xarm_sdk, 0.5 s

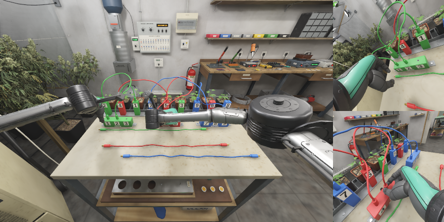R 634 -2 74, 68 21 -71, 34 -94 5, 1, tips 16 35 124, 16 57 125, 7 45 63, -10 43 56, -22 42 51. L 549 297 131, 17 16 -97, -87 -44 -22, 12, tips 15 -27 124, 15 -66 125, 7 -44 74, -10 -40 66, -22 -39 60. Base. Head 0 28. Camera 147 0 451, 82 0 -58, 0 -100 0
right.set_servo_cartesian([633.7, -2.3, 74.0, 176.3, -45.0, 22.3])
right.set_gripper_position(5)
right.move_thumb(16.2, 35.2, 124.0)
right.move_index(16.2, 57.0, 125.3)
right.move_middle(6.8, 44.7, 62.8)
right.move_ring(-10.2, 42.6, 55.9)
right.move_little(-21.9, 41.6, 51.3)
left.set_servo_cartesian([548.5, 297.1, 130.6, -167.2, 3.5, -62.5])
left.set_gripper_position(108)
left.move_thumb(14.8, -27.5, 124.1)
left.move_index(14.8, -65.9, 125.4)
left.move_middle(6.6, -43.6, 73.7)
left.move_ring(-9.8, -40.0, 65.7)
left.move_little(-21.5, -39.4, 59.8)
base.move(0.0, 0.0, 0.0)
head.move(-0.1, 28.2)

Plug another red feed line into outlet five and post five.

right.set_servo_cartesian([634.5, -0.7, 56.4, 176.3, -44.9, 22.4])
right.set_gripper_position(0)
right.move_thumb(21.2, 71.2, 105.0)
right.move_index(24.0, 21.3, 103.6)
right.move_middle(6.8, 44.8, 62.8)
right.move_ring(-10.7, 42.1, 56.3)
right.move_little(-21.2, 40.8, 51.9)
left.set_servo_cartesian([549.0, 297.2, 130.4, -167.3, 3.5, -62.5])
left.set_gripper_position(110)
left.move_thumb(14.5, -27.1, 124.1)
left.move_index(14.6, -66.2, 125.3)
left.move_middle(6.6, -43.7, 73.9)
left.move_ring(-9.8, -40.0, 65.8)
left.move_little(-21.4, -39.4, 59.8)
base.move(0.1, -0.1, 0.0)
